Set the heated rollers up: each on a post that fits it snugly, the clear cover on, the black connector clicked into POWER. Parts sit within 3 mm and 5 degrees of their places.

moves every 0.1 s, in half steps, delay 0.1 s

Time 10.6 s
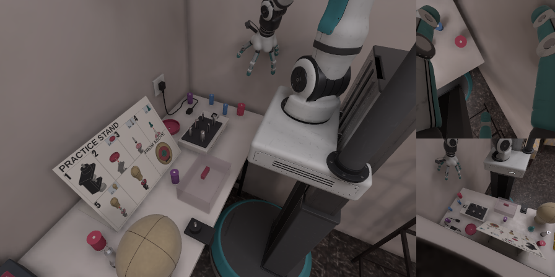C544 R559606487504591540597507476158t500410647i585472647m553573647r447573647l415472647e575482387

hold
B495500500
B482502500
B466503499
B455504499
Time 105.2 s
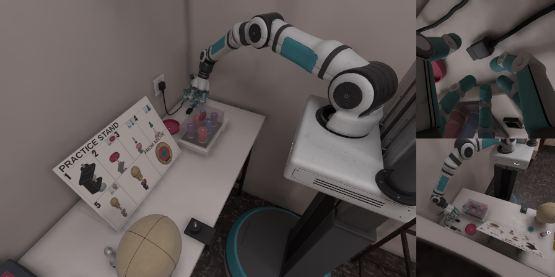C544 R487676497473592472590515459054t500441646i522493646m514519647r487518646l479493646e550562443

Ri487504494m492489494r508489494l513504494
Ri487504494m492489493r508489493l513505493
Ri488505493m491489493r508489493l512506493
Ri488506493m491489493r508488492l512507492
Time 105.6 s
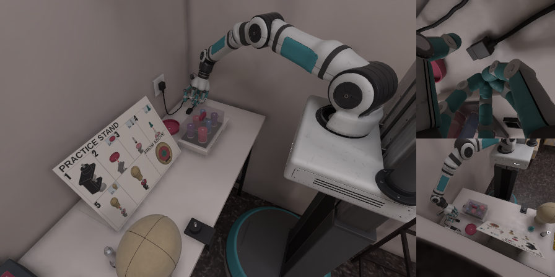C544 R487676497473592472590515459036t500441646i506496641m507508643r495507642l494495641e550561443

Ri488507492m490489492l513507492
R502500496m490488491r508488491
R501514492500504503500m489488490
R500530487498508504500i488507491
R502540489498512507500r509489491
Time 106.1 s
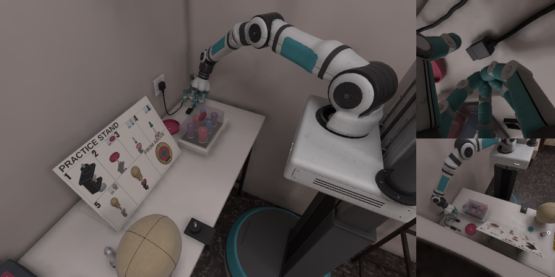C544 R487677496472592473590515458034t500441646i505495642m506506643r495505642l494494643e550562443

R501540492496512508500
R502532496498510507500
R503526498498506504500
R503512498500504503500
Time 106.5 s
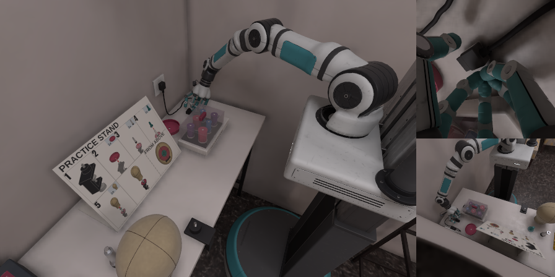C544 R487686495465590473585518451033t500441646i505494642m506506643r495505643l494494643e551566444

hold
R500498497
hold
Rt500510500
Rt500520502
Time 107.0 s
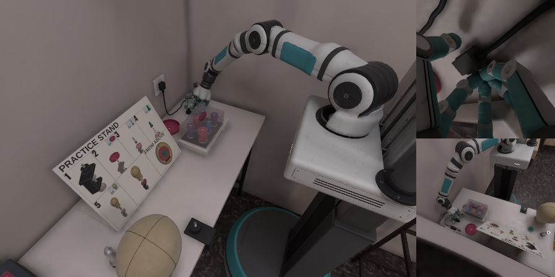C544 R487688495464589473584519449033t500441646i505494642m506505643r495505643l494494643e552567444

Rt500511506
Rt500514504
Rt500517502
Rt500517501
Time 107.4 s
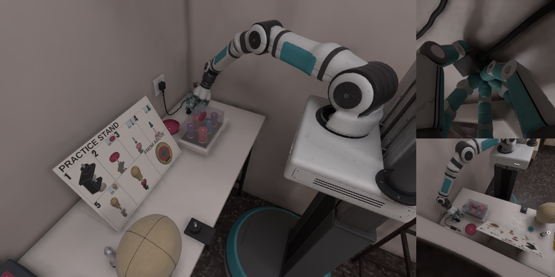C544 R487688495464589473584519449026t500452651i505494642m506505643r495505643l494494643e552567444

Rt500519500
Rt500520498
hold
hold
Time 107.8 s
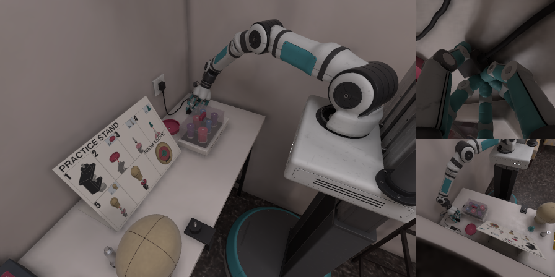C544 R486687495463589474584520449024t500456655i505496642m506507644r496506643l494496643e552567444

Rt500533492
Rt500534491
hold
hold
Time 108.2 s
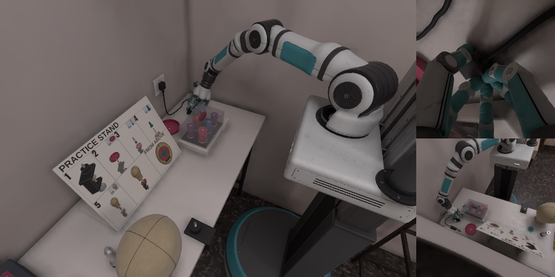C544 R486687495463589474584520450025t500460655i505499641m507509645r496509644l494499642e552567444

Rm490486489
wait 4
R505498496506496495500
R504490499514490492500
R504480502520486490500
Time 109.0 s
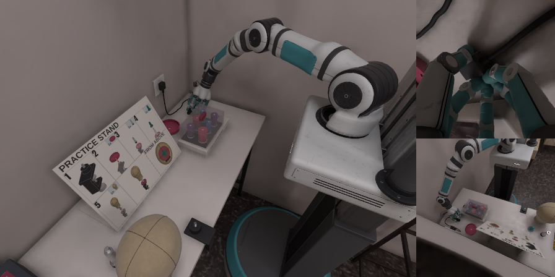C544 R487687495464590475585520451025t500461655i505500641m507510645r496509644l494499642e551566444

R502474503527482489500
R504472502530478490500l513502491
R506474501530478490500
R506474501528478491500
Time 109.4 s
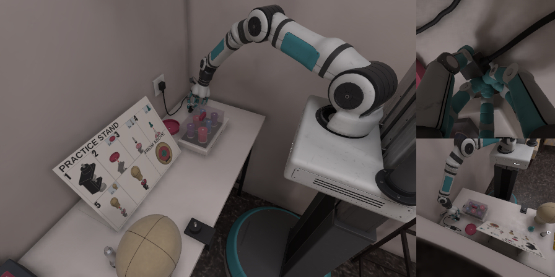C544 R488682496474596490593522469025t500461655i505500641m507510645r496510645l494500642e548556440

R507476502528478491500
R508478501528476494500
R509478498528474494500
R512478499526474495500
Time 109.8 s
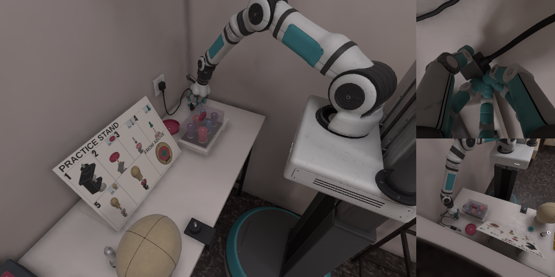C544 R489678498480598507597521490025t500462655i505500641m507510645r496510645l494500642e547546436

R513480498526474495500m490485489
R515482496526474495500
R515484496526474498500
R516484495524472499500
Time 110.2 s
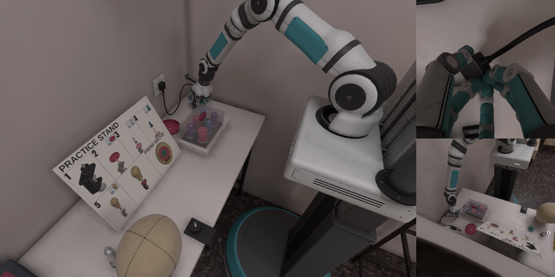C544 R492674498480595523598517514025t500462655i505500641m507510645r496510645l494500642e546537432

R519484495523470500500
R522484493523470500500
R525486493523470500500
R526488491521470501500
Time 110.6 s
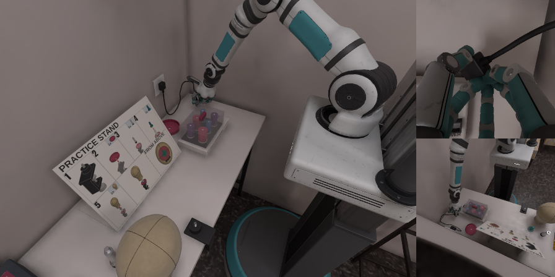C544 R496671497474590534592512538025t500462655i505500641m507510645r496510645l494500642e548531430

R527490489521470504500
R530490490518470507500
R535492486516468508500
R539492483516468511500
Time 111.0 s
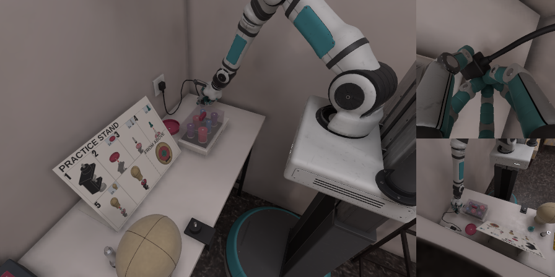C544 R501669495462584539580508559025t500462655i505500641m507510645r496510645l494500642e553527431

R543492480515468513500
R546494478515470516500
R546496478512470519500
R541498479510470520500
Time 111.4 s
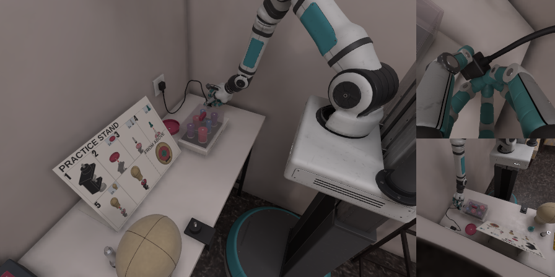C544 R510667491445574538563508577025t500462655i505500641m507510645r496510645l494500642e561525435

R536500478510472523500
R527502479509474526500
R521504481509474526500
R513504485509474526500
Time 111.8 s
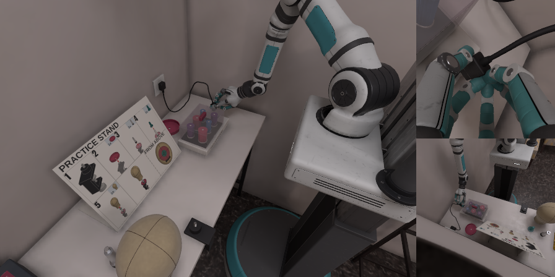C544 R516667486426560529544511589025t500462655i505500641m507510645r496510645l494500642e571530442

R509506486509476526500
R504506489507480522500
R503506490506484518500
R501504492505486514500
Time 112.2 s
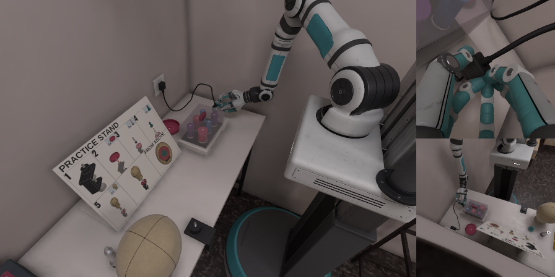C544 R517668483413545519527511596025t500462655i505500641m507510645r496510645l494500642e577540449

R500504493503490510500
hold
R499498496501498502500
hold
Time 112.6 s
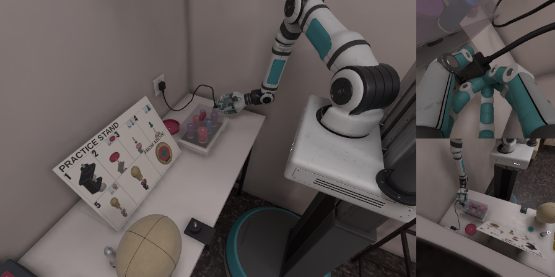C544 R517669482409539514520511597025t500462655i505500641m507510645r496510645l494500642e579545451

R500498497
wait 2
R503500498500498500500
R502502496500494500500
R502502496501492502500
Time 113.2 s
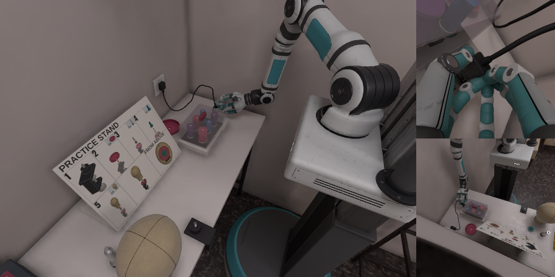C544 R517669482409539514519511598025t500462655i505500641m507510645r496510645l494500642e579545451

R500502497501494502500
R500504497500496500500
R502504499
hold
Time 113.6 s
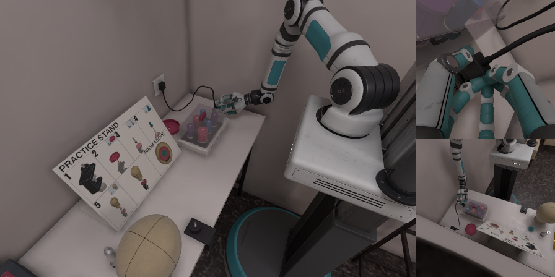C544 R517671482408539510515511598025t500462655i505500641m507510645r496510645l494500642e580547452

hold
hold
R502498496
R502498496502500499500
R500500497
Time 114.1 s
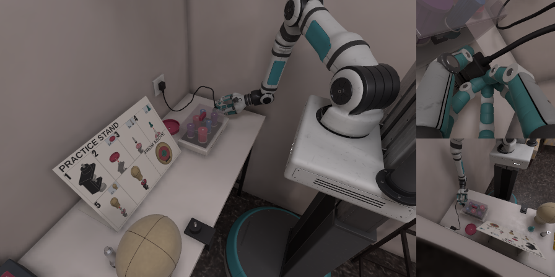C544 R517671482409539510515511598025t500462655i505500641m507510645r496510645l494500642e580547452

R497502500
R497502500
R499502498
R499502498
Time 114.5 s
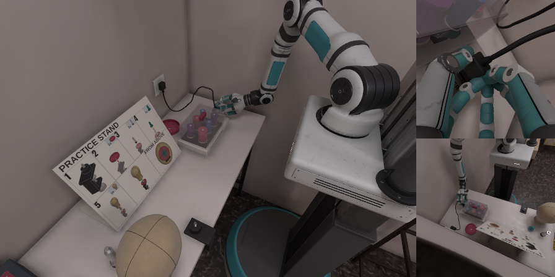C544 R516672482409540510515510598025t500462655i505500641m507510645r496510645l494500642e579548452

R500504497
R500506497
R500508497m490485489
hold
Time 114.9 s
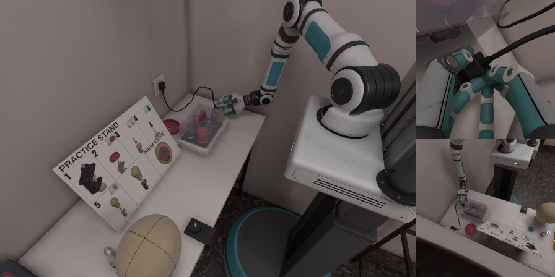C544 R516672482409539510515510598025t500462655i505500641m507511646r496510645l494500642e579549452

R500506497
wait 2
R500508497
R500512497
R500514497
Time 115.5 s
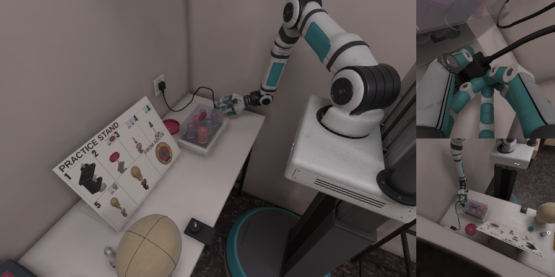C544 R516673482408539510515511598025t500462655i505501641m507511646r496510645l494500642e579549453

R500516497i486502490
R500518497i483502488
R499520498
R498520497
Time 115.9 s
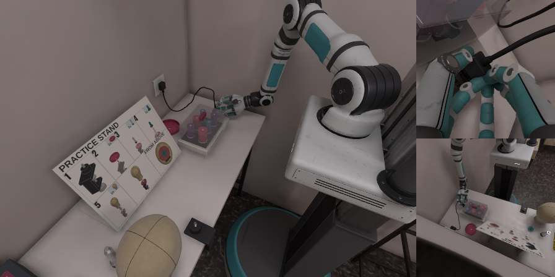C544 R517673482408538510515511598025t500462655i505501641m507511646r496510645l494500642e579551453

R496520498
R496518498i484502488l517503487
R497518500
R497518500503500500500
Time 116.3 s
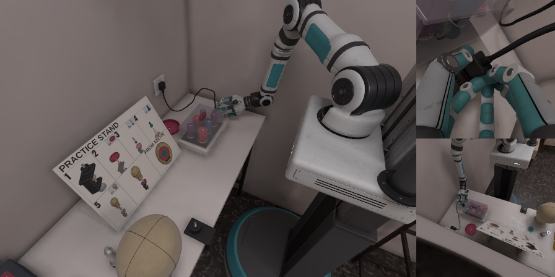C544 R517674482408539509515511598025t500462655i505500641m507511646r496510645l495500642e579551453

hold
R499516498
R500512497
R500508497
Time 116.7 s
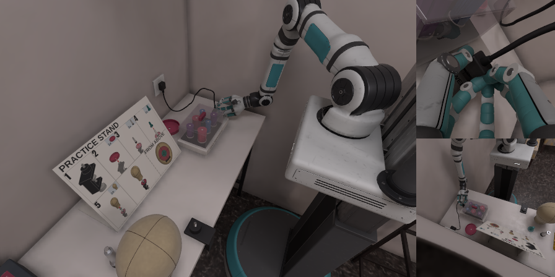C544 R516674482409540509515511598025t500461655i505500641m508511646r497510645l495500642e579551453

R500502497
R502498496
R502494496
R500492497m490485489l518502486
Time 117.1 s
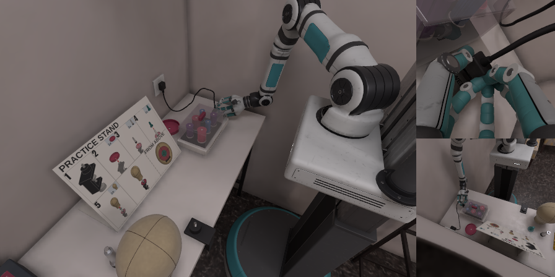C544 R516674482409540509515511598025t500462655i505501641m507511646r496510645l494501642e579550453

R500492497
Rl518502487
Ri485501489
hold
